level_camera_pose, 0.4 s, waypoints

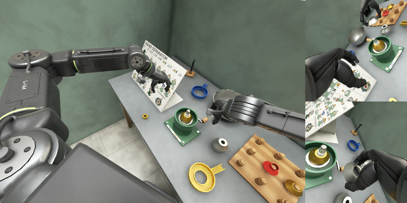R 265 450 289, 0 100 0, 27 0 96, 55, tips 13 5 104, 20 72 105, 5 73 105, -8 35 50, -18 34 45. L 35 415 412, 0 100 0, -98 0 -21, 46, tips 12 -10 105, 20 -68 105, 5 -69 105, -8 -34 55, -18 -33 50. Base. Head 28 50. Camera 1415, 0 77 64, 100 0 0
R566612322500600500527500596055t500500500i500500500m500500500r500500500l500500500 L509604353500600500402500479046t500500500i500500500m500500500r500500500l500500500 B500500500 E500500

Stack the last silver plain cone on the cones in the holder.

R544612333500600500527500596040t500507500i499496500m500497500
